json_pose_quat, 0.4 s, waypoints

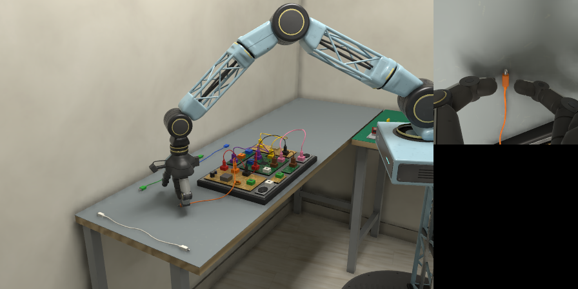R 829 179 23, 1 0 -100, 50 -87 0, 24, tips 0 -25 158, 30 125 157, 0 22 160, -30 125 157. Base. Camera 443 1474 739, 18 -92 -36, -98 -19 -3
{"arm": {"position": [0.829, 0.179, 0.023], "rotation": [0.001, 0.966, 0.258, 0.003], "gripper": 0.024, "thumb": [0.000, -0.025, 0.158], "index": [0.030, 0.125, 0.157], "middle": [0.000, 0.022, 0.160], "ring": [-0.030, 0.125, 0.157]}, "base": [0.000, 0.000, 0.000]}

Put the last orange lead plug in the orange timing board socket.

{"arm": {"position": [0.824, 0.176, 0.004], "rotation": [-0.001, 0.963, 0.269, 0.004], "gripper": 0.023, "thumb": [0.000, -0.026, 0.158], "index": [0.030, 0.125, 0.156], "ring": [-0.030, 0.125, 0.156]}, "base": [0.000, 0.000, -0.001]}
